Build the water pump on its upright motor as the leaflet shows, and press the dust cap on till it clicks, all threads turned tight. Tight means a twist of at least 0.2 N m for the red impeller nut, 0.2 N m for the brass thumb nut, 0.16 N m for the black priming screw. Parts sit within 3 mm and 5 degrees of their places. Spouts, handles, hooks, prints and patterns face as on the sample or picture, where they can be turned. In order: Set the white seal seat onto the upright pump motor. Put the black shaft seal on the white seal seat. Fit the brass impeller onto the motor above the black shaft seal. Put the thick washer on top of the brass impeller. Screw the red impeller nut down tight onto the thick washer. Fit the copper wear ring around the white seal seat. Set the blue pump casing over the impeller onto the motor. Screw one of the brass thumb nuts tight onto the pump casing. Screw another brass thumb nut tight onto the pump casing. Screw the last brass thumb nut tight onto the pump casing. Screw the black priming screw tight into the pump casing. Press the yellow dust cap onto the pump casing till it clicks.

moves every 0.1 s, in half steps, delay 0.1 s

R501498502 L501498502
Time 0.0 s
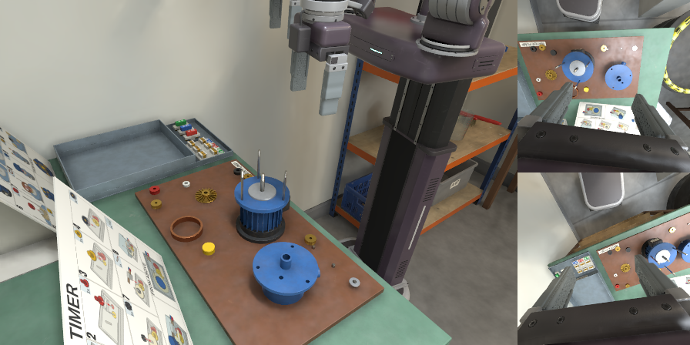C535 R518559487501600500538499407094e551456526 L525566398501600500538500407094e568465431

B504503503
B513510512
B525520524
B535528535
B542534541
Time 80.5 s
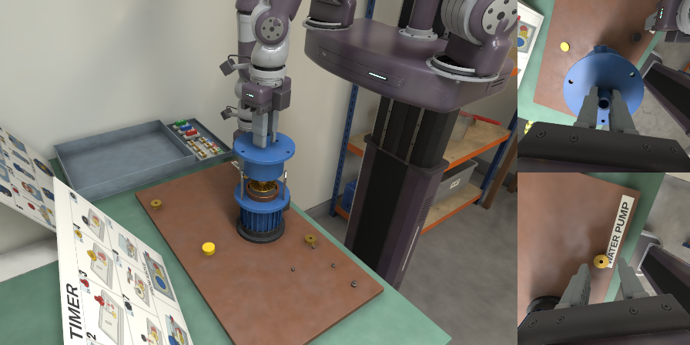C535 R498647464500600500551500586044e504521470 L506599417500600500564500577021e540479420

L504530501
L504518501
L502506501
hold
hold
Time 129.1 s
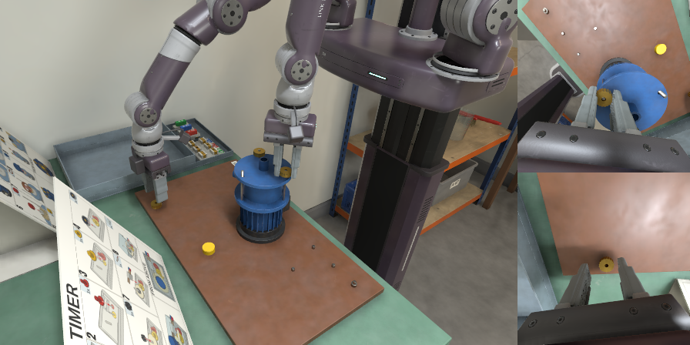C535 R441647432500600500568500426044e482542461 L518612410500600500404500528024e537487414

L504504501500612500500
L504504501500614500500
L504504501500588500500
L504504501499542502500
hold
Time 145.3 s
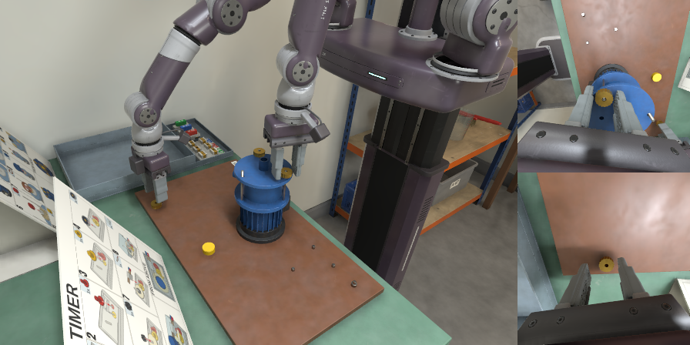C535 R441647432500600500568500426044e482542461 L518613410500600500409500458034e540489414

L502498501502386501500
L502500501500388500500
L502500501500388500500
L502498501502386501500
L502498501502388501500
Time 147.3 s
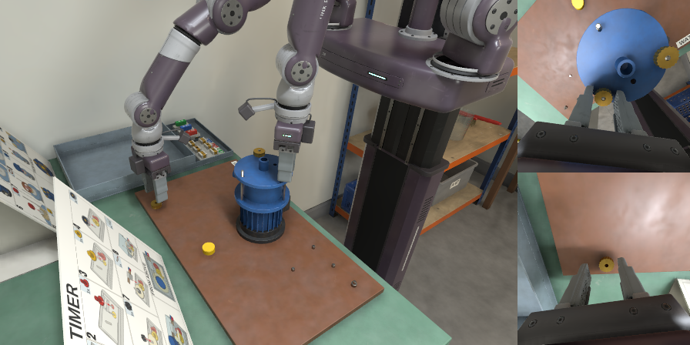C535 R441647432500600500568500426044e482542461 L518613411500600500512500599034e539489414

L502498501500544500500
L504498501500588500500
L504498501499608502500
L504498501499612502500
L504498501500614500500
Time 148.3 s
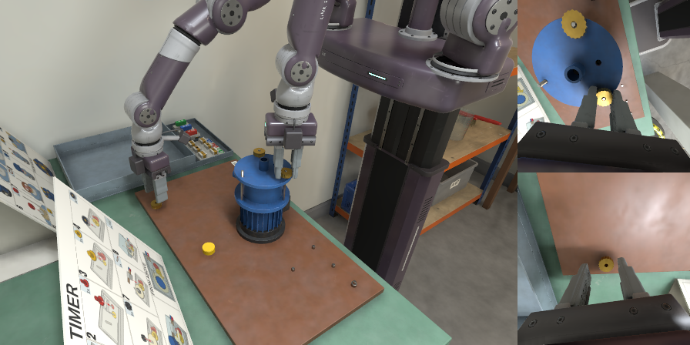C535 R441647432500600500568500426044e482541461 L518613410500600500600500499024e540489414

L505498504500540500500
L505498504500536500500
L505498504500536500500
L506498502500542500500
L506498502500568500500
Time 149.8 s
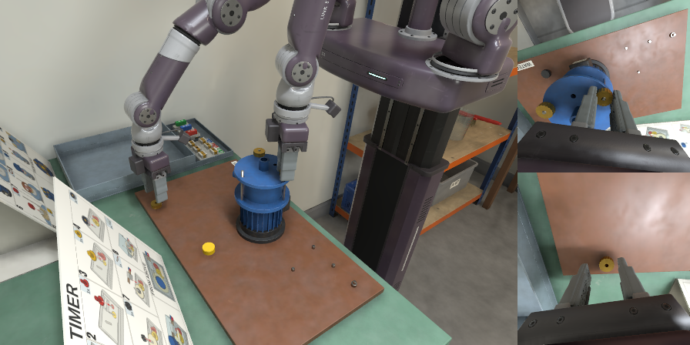C535 R441647432500600500568500426044e482541461 L518613410500600500506500400024e540489414

L506498502500554500500
L506498500498542499500
L506498500498538499500
L506498500498538499500
L506498500500542500500
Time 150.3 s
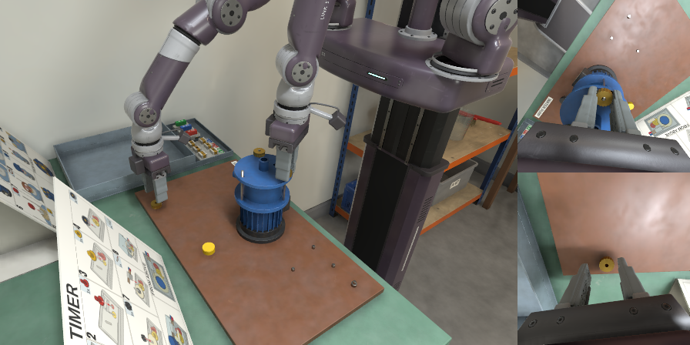C535 R440647432500600500568500426044e482541461 L518613411500600500455500411024e540489414

L506498500498568499500
L506498500498590499500
L506498500498578499500
L506498500498554499500
L504498499500542500500
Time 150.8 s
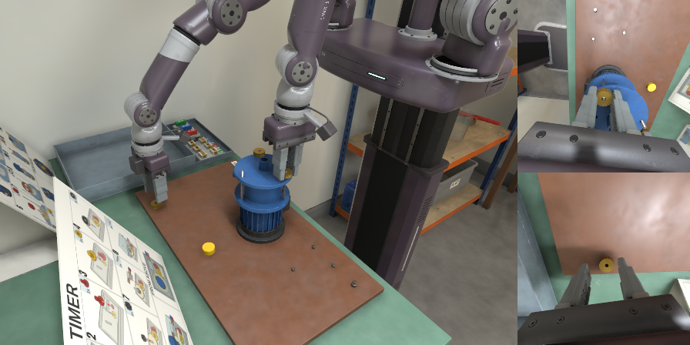C535 R440647432500600500568500426044e482541461 L518613411500600500412500453024e540489414

L504498499500538500500
L504498499500538500500
L504498499498542499500
L504498499498568499500
L504498499500596500500
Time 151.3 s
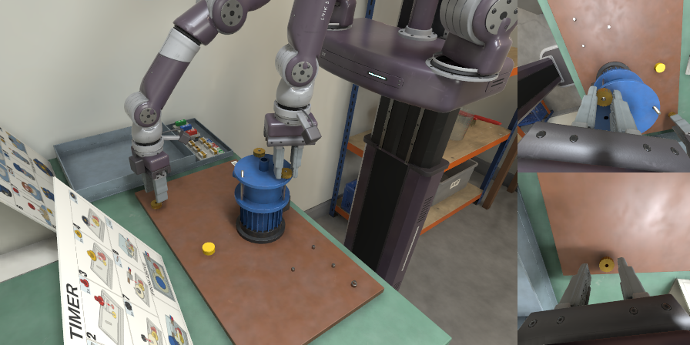C535 R441647432500600500568500426044e482542461 L518613411500600500401500489024e540489414

L504498499500610500500
L504498499499612502500
L504498499498614501500
L504496499498606501500
L504496501500566500500
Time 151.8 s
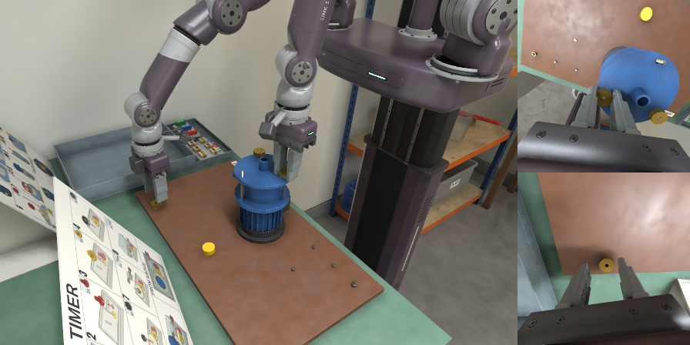C535 R441647432500600500568500426044e482542461 L518613411500600500435500576024e540489415

L504496501500524500500
hold
hold
L504496501500454500510
L504496501500408500500
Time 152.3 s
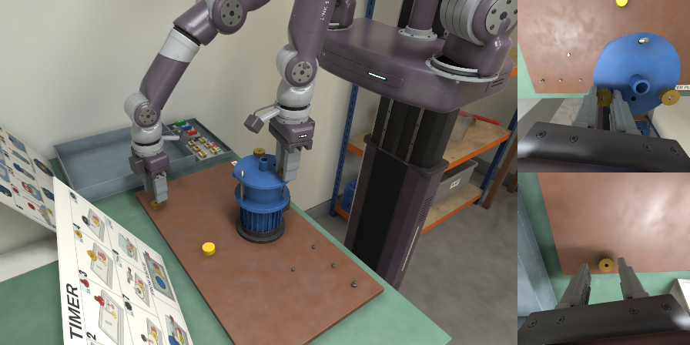C535 R441647432500600500568500426044e482541461 L518613411500600500460500592024e540489415

L502498501500388500500
L502500501502386501500
L502500499502388501500
L502498499500388500500
L502498501500386500500
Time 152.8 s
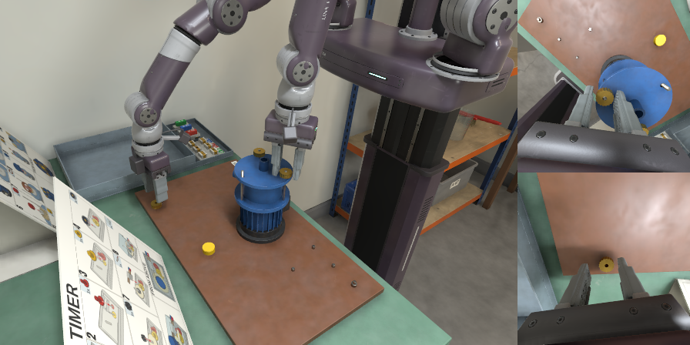C535 R441647432500600500568500426044e482542461 L518613411500600500402500520034e540489414

L501498502500388500500
L502498501502386501500
L502498501502388501500
L502500501502386499500
L502500501501388498500
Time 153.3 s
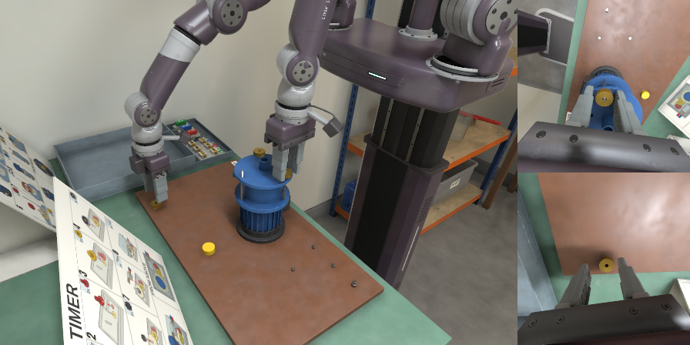C535 R441647432500600500568500426044e482542461 L518613411500600500434500425034e540489415

L502498499500390500500
L504498501500386500500
L504498501502388501500
L502498501502386501500
L500498500500386500500
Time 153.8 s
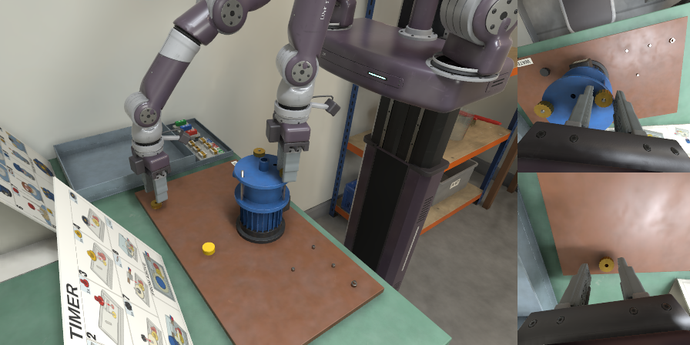C535 R441647432500600500568500426044e482542461 L518613411500600500530500405034e540489414

L502498501500386500500
L502498501500388500500
L502498501502386501500
L502498501502388501500
L502498501500388500500
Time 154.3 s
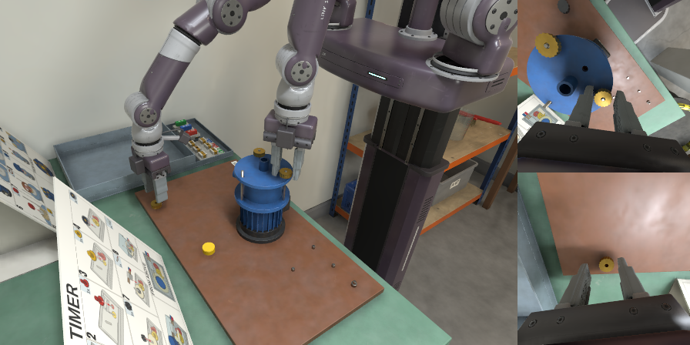C535 R441647432500600500568500426044e482542461 L518613411500600500598500480034e540489414

L502498501500388500500
L504500501500388500500
L504500501500388500500
L504498501500386500500
L502498501500386500500
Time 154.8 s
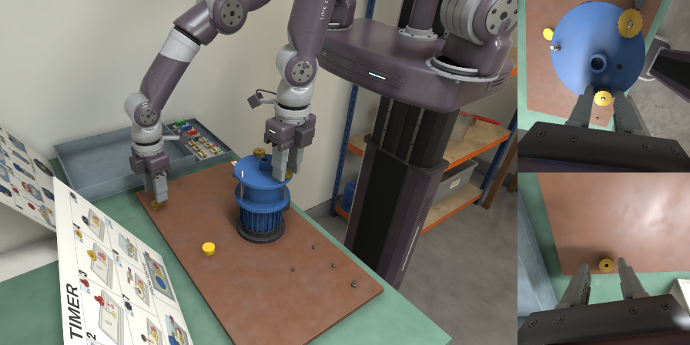C535 R441647432500600500568500426044e482542461 L518613411500600500568500574034e540489414

L502498501502394501500
L502498501500434500500
L502498499500484500466
L502500501500542500500
L504500501499588502500
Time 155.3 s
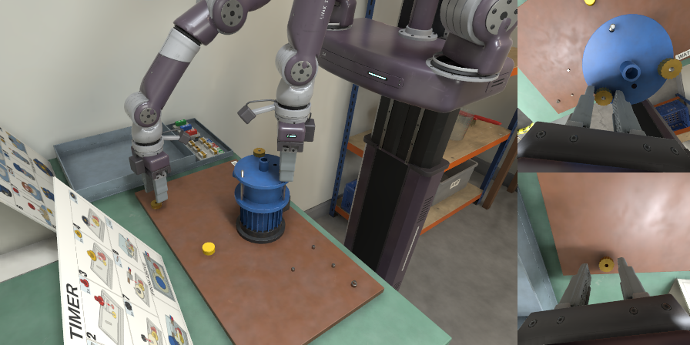C535 R441647432500600500568500426044e482542461 L518613410500600500504500600025e540489414

L504500501499612502500
L504500501498616499500
L504500501498616499500
L503500503500608500500
L503498503500584500500
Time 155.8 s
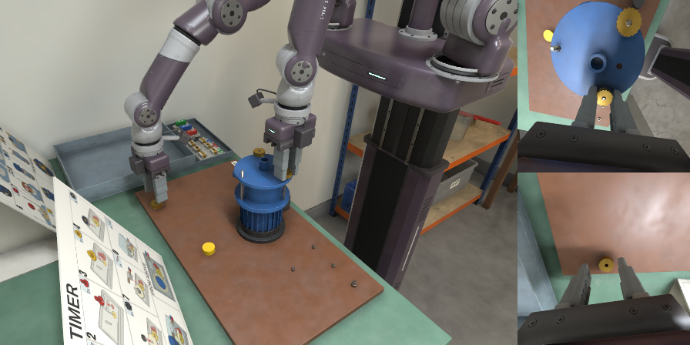C535 R441647432500600500568500426044e482542461 L518613410500600500583500556024e540489414

L503498503500554500500
L503498503500542500500
L503498503500540500500
L503498503500540500500
L503498503500538500500
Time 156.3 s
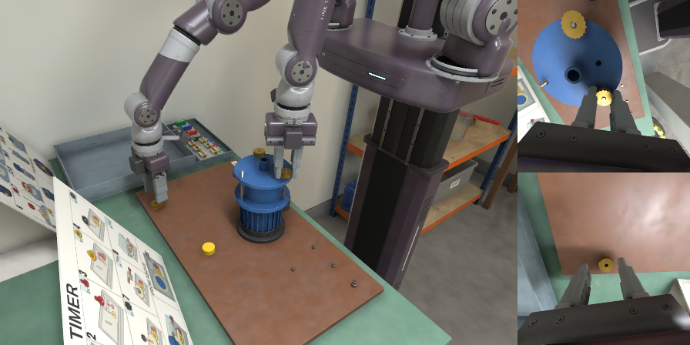C535 R441647432500600500568500426044e482541461 L518613410500600500600500504024e540489414

L506498502500538500500
L502498501500486500500
hold
hold
hold
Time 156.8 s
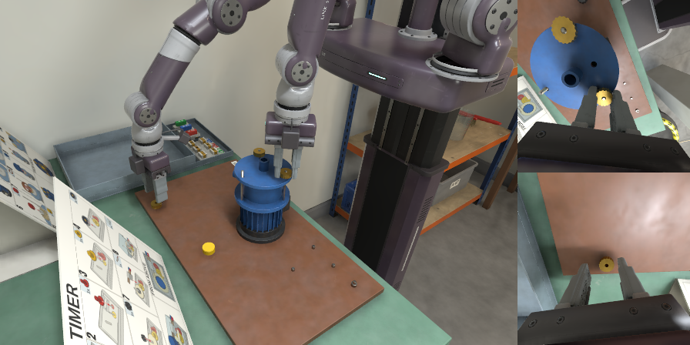C535 R441647432500600500568500426044e482541461 L518613410500600500600500496024e540489414

hold
L502498501500546500500
L502498501500592500500
L504498501498612499500
L504498501498614501500
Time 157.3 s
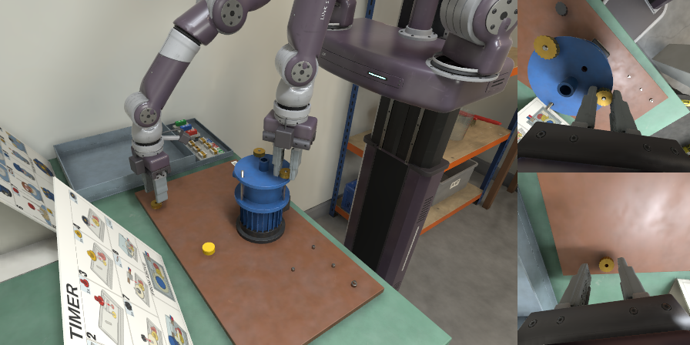C535 R441647432500600500568500426044e482542461 L518613410500600500589500455024e540489414

L504498501500614500500
L504498501500616500500
L504498501498616499500
L504498501498616499500
L504498501500614500500
